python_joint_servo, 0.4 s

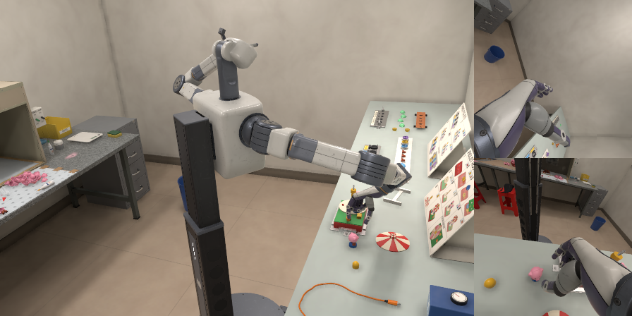R joints 73 55 -103 81 -57 85 91, 397 -317 106, -38 -17 -91, -41 91 0, 33, tips 15 13 124, 15 80 125, 6 43 74, -10 40 66, -21 39 59. L joints 96 92 -40 144 -128 109 -9, 376 445 662, 99 10 3, 8 -93 36, 96, tips 15 12 123, 21 -106 124, 4 -106 125, -13 -107 122, -28 -104 102. Torso joints 792. Base. Camera -532 -1302 990, 37 83 -42, 89 -44 -8
right.servo_j([1.277, 0.959, -1.797, 1.418, -0.996, 1.488, 1.594])
right.gripper.move(0.033)
right.move_thumb(0.015, 0.013, 0.124)
right.move_index(0.015, 0.080, 0.125)
right.move_middle(0.006, 0.043, 0.074)
right.move_ring(-0.010, 0.040, 0.066)
right.move_little(-0.021, 0.039, 0.059)
left.servo_j([1.669, 1.611, -0.690, 2.510, -2.232, 1.904, -0.165])
left.gripper.move(0.096)
left.move_thumb(0.015, 0.012, 0.123)
left.move_index(0.021, -0.106, 0.124)
left.move_middle(0.004, -0.106, 0.125)
left.move_ring(-0.013, -0.107, 0.122)
left.move_little(-0.028, -0.104, 0.102)
torso.move(0.792)
base.move(0.000, 0.000, 0.000)

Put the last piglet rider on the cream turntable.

right.servo_j([1.246, 0.981, -1.802, 1.415, -0.992, 1.449, 1.603])
right.move_middle(0.006, 0.043, 0.073)
right.move_little(-0.021, 0.039, 0.060)
left.servo_j([1.670, 1.608, -0.689, 2.510, -2.232, 1.908, -0.165])
